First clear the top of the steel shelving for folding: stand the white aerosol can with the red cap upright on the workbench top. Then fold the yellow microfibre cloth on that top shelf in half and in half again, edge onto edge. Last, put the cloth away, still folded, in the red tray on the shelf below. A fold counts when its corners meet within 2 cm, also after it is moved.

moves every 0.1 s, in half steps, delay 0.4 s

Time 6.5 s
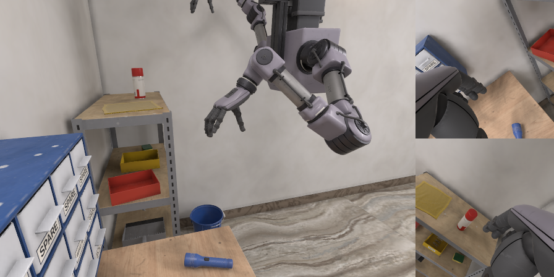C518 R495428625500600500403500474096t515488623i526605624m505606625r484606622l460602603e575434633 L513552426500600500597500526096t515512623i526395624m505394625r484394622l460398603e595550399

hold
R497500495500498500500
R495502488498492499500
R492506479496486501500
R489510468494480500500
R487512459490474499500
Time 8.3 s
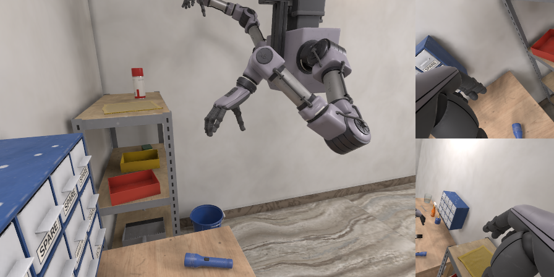C518 R489433590508592461446471421096t515488623i526605624m505606625r484606622l460602603e564439636 L513552426500600500597500526096t515512623i526395624m505394625r484394622l460398603e594550399

R461486484432488497500
R447490495431498492500
R434496506434508489500
R418506516440516485500
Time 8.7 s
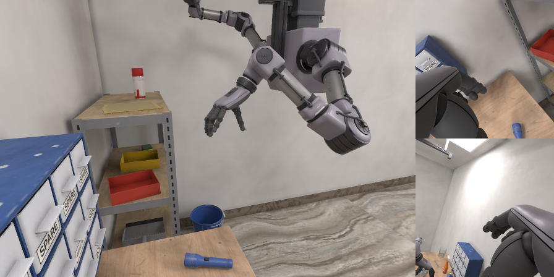C518 R485430578518568429467436430096t515488623i526605624m505606625r484606622l460602603e556443638 L513552426500600500597500526096t515512623i526395624m505394625r484394622l460398603e594550399

R403520524446524478500
R392536529452532471500
R389552532458536467500
R389570536463538462500
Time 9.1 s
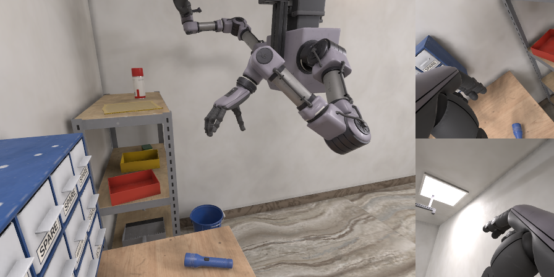C518 R473426577520525405462413469096t515488623i526605624m505606625r484606622l460602603e550449640 L513552426500600500597500526096t515512623i526395624m505394625r484394622l460398603e594550399

R396588541469538462500
R404604543474538459500
R413618541479538456500
R426626539484536456500
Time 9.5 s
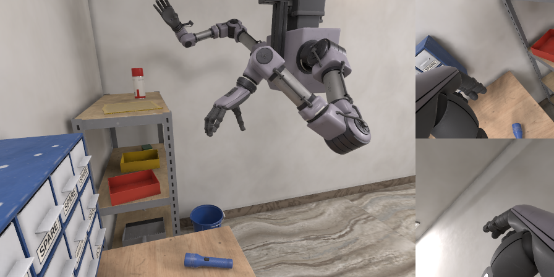C518 R449434583498489401441420510096t515488623i526605624m505606625r484606622l460602603e542452638 L513552426500600500597500526096t515512623i526395624m505394625r484394622l460398603e594550399

R444632536488534457500
R457634533490530457500
R470632531491528458500
R479626527495526461500
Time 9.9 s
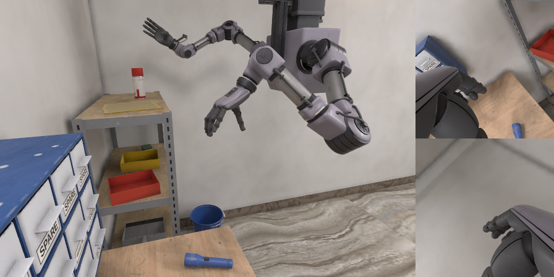C518 R428457593466477409427445541096t515488623i526605624m505606625r484606622l460602603e536454636 L513552426500600500597500526096t515512623i526395624m505394625r484394622l460398603e594550399

R491620524497522462500
R499606518497518466500
R504596516496516470500
R507582512497514474500
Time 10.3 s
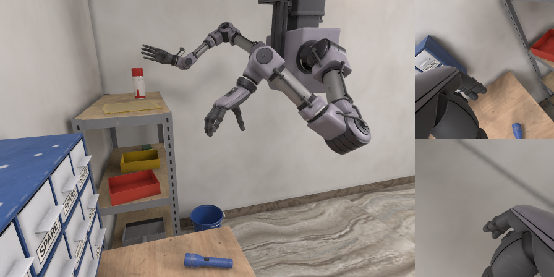C518 R418486601441485421426473561096t515488623i526605624m505606625r484606622l460602603e531457634 L513552426500600500597500526096t515512623i526395624m505394625r484394622l460398603e594550399

R510564509500510479500
R508550507501508484500
R507536506500506487500
R504520501 L500500500
